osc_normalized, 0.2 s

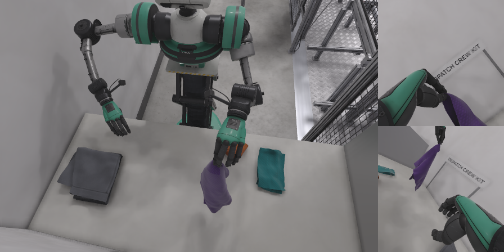R 462 -223 1120, 30 28 -91, 68 61 41, 48, tips 15 16 124, 21 78 125, 4 78 125, -12 79 122, -27 81 109. L 633 216 1348, 65 -11 -75, -74 12 -66, 0, tips 15 -40 125, 22 -51 126, 9 -53 127, -13 -48 121, -28 -49 109. Base. Camera 855 219 1950, -47 -16 -87, -20 98 -8

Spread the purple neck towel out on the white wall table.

[0.014, 0.095, 0.026, 0.057, -0.055, 0.000, -0.01, 0.000, 0.000, 0.000, 0.000, 0.000, 0.000, 0.000, 0.000, 0.000, 0.000, 0.000, 0.000, 0.000, 0.000, 0.000, -0.070, -0.147, 0.069, 0.007, 0.000, -0.082, 1.00, 0.000, 0.000, 0.000, 0.000, 0.000, 0.000, 0.000, 0.000, 0.000, 0.000, 0.000, 0.000, 0.000, 0.000, 0.000, 0.000, 0.000, 0.000]
